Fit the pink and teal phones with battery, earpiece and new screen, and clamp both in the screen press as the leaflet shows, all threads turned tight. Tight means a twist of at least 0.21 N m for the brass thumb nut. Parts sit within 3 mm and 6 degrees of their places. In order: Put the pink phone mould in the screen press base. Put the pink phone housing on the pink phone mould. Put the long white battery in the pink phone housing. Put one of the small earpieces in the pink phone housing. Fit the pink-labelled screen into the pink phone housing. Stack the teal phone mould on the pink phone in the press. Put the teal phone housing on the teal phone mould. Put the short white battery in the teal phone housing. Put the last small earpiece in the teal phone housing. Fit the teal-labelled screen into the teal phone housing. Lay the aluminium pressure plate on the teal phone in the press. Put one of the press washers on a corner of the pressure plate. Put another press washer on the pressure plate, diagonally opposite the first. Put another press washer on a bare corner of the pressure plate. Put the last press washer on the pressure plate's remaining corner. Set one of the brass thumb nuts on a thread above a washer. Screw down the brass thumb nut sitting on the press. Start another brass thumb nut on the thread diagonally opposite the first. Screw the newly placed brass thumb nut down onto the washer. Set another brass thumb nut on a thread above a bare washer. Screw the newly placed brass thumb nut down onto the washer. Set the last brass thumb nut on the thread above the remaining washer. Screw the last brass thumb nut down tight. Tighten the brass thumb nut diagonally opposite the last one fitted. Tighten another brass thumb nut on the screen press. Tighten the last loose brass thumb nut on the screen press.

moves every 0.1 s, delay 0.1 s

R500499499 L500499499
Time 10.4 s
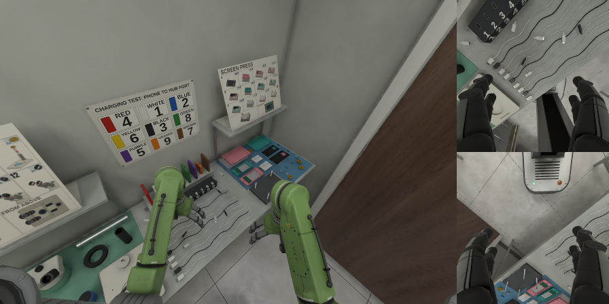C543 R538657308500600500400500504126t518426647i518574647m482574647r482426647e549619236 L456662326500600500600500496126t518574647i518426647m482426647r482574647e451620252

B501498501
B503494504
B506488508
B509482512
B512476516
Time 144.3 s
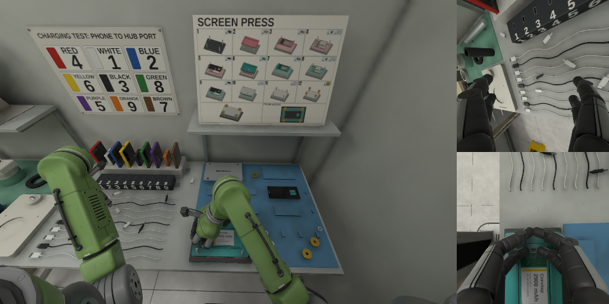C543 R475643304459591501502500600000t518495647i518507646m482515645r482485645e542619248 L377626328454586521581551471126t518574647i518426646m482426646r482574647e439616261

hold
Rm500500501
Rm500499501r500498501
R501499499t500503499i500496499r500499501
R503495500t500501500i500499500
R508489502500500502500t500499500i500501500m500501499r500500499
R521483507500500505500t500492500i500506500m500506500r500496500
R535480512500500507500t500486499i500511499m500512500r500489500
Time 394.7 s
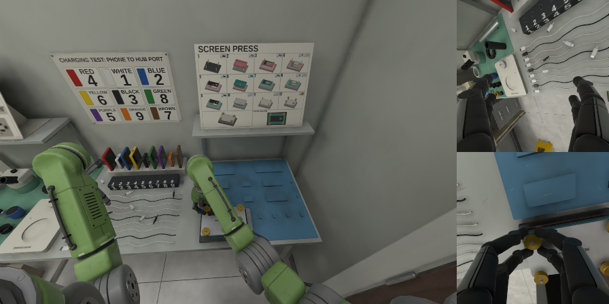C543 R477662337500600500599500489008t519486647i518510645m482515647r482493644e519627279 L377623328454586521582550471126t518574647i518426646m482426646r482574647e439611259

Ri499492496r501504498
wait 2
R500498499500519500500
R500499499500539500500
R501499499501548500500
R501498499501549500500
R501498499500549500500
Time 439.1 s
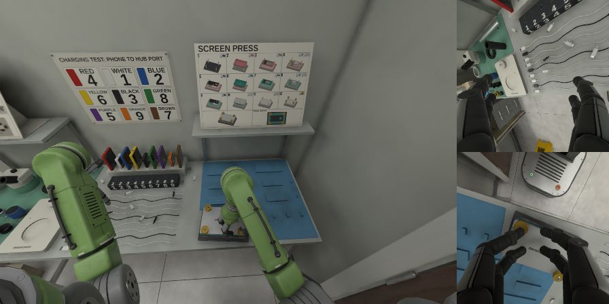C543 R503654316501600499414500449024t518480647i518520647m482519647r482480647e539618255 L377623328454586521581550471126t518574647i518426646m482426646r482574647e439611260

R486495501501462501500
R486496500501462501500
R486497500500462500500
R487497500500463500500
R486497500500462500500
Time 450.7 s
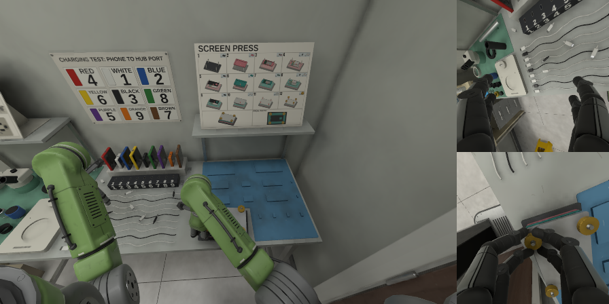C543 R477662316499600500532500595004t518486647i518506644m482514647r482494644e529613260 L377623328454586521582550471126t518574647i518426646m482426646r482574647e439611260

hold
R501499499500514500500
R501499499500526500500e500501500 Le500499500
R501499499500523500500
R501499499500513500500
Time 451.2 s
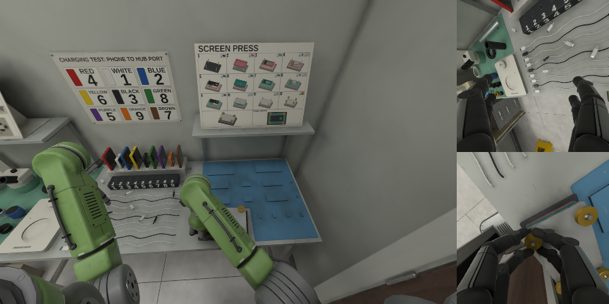C543 R477662316500600500555500584004t518486647i518506644m482514647r482495644e528613260 L377623328454586521582550471126t518574647i518426646m482426646r482574647e440611259

R501499499501506500500
hold
hold
R501499499500510500500
R501499499500518500500
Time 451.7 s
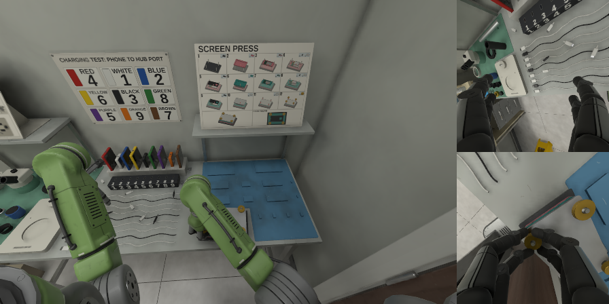C543 R477662316500600500563500578004t518486647i518505644m482514647r482495644e529612260 L377623328454586521582550471126t518574647i518426646m482426646r482574647e440611259

R501499499500517500500
R501499499500511501500e500503501 Le501500500
hold
R501499499500502500500
hold
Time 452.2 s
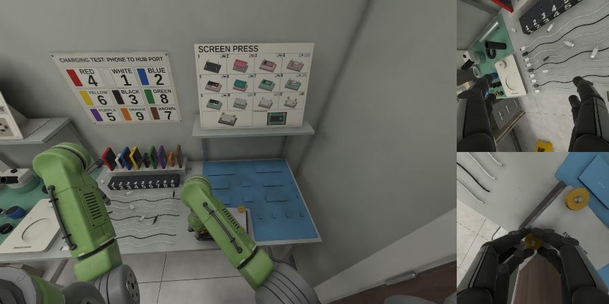C543 R477662316500600500575500566004t518486647i518505644m482514647r482495644e529613260 L377624328454586521581550471126t518574647i518426646m482426646r482574647e440611259

hold
R501499499500510500500
R501499499500519500500
R501499499500517500500
R501499499500511500500
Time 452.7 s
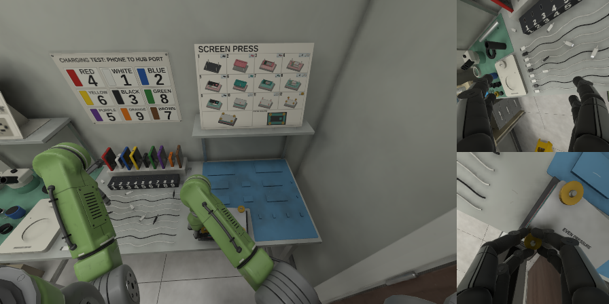C543 R477662316500600500585500552003t518486647i518505644m482514647r482495644e529611260 L377624328454586521582550471126t518574647i518426646m482426646r482574647e440611259

hold
hold
hold
R501499499501509500500e500504500
R501499499501517500500
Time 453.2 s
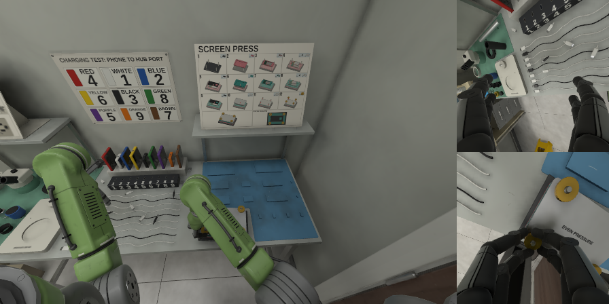C543 R477662316500600500589500545003t518486647i518505644m482514647r482495644e529611260 L377623328454586521582550471126t518574647i518426646m482426646r482574647e440611259

R501499499500516500500
R501499499500511500500e500501501 Le500499500
hold
hold
R501499499500501501500
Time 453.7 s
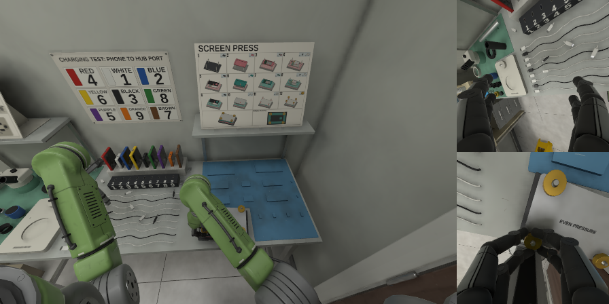C543 R477662316500600500595500530003t518486647i518505644m482514647r482495644e529612260 L377623328454586521582550471126t518574647i518426646m482426646r482574647e440611259

hold
Rt500495500i500507501m500505500r500493501
Ri500506499r500494499
hold
Ri500506499r500494499
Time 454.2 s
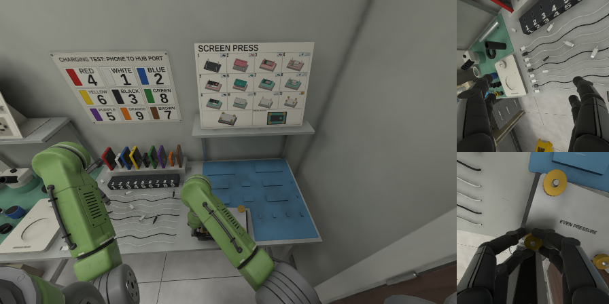C543 R477662316499600500595500530009t518481647i518506643m482519647r482492643e529612260 L377623328454586521582550471126t518574647i518426646m482426646r482574647e440611259

Ri500507501r500492501
Ri500509502r500490502
Ri500512504r500488504
Ri500507502r500496502
Ri500504502r500498502
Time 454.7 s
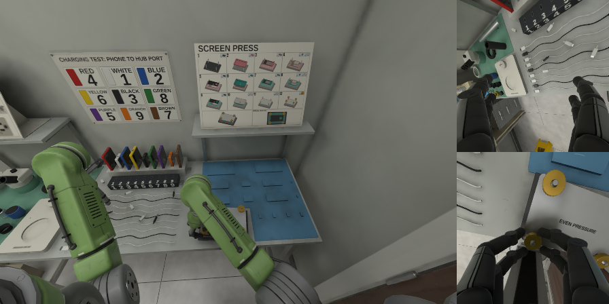C543 R477662316499600500596500529022t518481647i518518645m482519647r482480646e529612260 L377623328454586521582550471126t518574647i518426646m482426646r482574647e439611260

hold
hold
R501499499500499500500t500501500i500501501m500499500
R501499499500497500500t500505498i500494498m500492497r500506498
R501499499500493500500t500501500i500499500m500499500r500501500
R501500499500486500500t500504499i500495499m500494499r500505499
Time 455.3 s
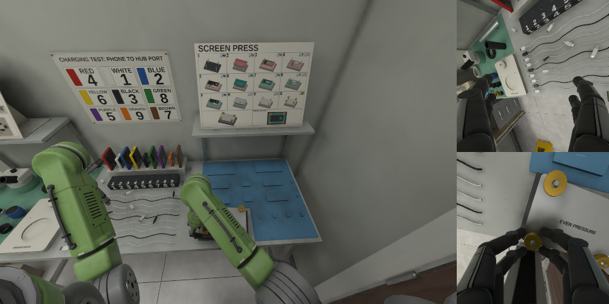C543 R477661316500600500594500534017t518484646i518517645m482515645r482484645e529612260 L377623328454586521582550471126t518574647i518426646m482426646r482574647e439611260

R501500499500468500500t500498501i500501501m500503501r500498501
R501499499500451500500
R501499499500443500500e498511502 Le500499500
R500499499500441500500
R500499499500441500500
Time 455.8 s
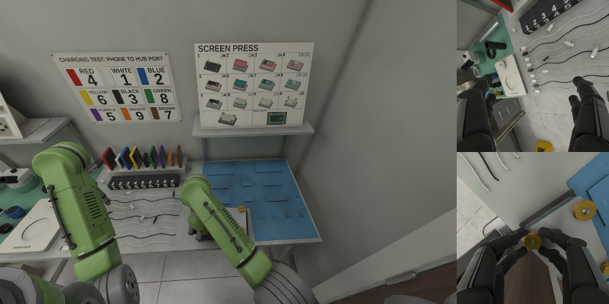C543 R477662316500600500538500592019t518482646i518517646m482518646r482482646e528616261 L377623328454586521582550471126t518574647i518426646m482426646r482574647e439611259

R501499499500440500500
R501500499500440501500
R501500499500441500500
R501500500500441500500
R501499500500441500500e499502503
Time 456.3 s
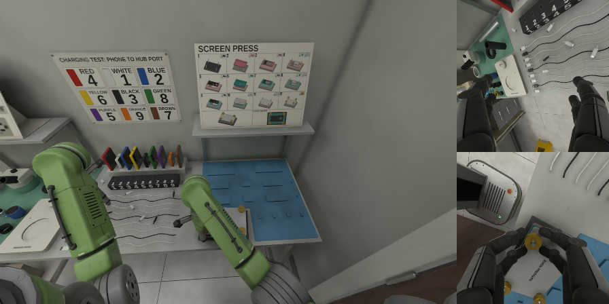C543 R477662316500600500436500577020t518482646i518518646m482518646r482482646e527621262 L377623328454586521582550471126t518574647i518426646m482426646r482574647e439611259

R501500499500441500500e500498500
R501499499500441500500
R501500499500440500500
R501499499500441500500
R501499499500441500500
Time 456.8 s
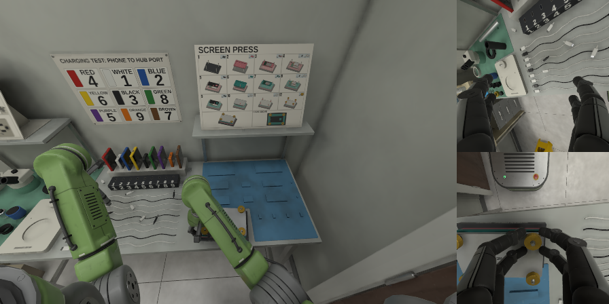C543 R477663316500600500402500480020t518482646i518518646m482518646r482482646e527623262 L377624328454586521582550471126t518574647i518426646m482426646r482574647e440612259

R501499499500440500500
R500499499500440500500
R500500499500445500500
R501500499500465500500
hold
